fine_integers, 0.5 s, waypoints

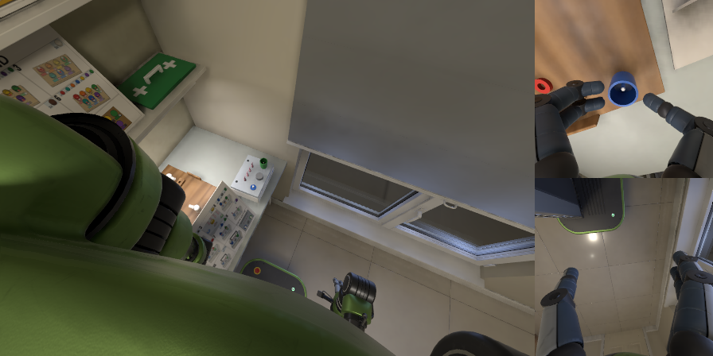R 152 -219 119, 11 0 -99, 99 0 11, 126, tips 0 -75 146, 12 74 147, -12 74 147. L -23 510 59, 0 0 -100, -51 -86 0, 48, tips 0 33 130, 12 -32 131, -12 -31 131. Base. Head 25 62. Camera 88 28 1040, 43 20 -88, 42 -91 0
15159,-21902,11875,21609,21699,1166,12610,0,-7486,14558,1152,7366,14673,-1151,7366,14673,-2282,51019,5947,30278,-8350,2,4754,0,3311,12954,1151,-3179,13063,-1151,-3127,13052,0,0,0,4357,10816

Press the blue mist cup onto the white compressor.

15167,-21905,11872,21615,21703,1177,12610,0,-7483,14560,1151,7360,14675,-1151,7360,14675,-2236,51015,4069,30278,-8353,5,4762,0,3331,12959,1151,-3164,13057,-1151,-3145,13053,0,0,0,4370,10817
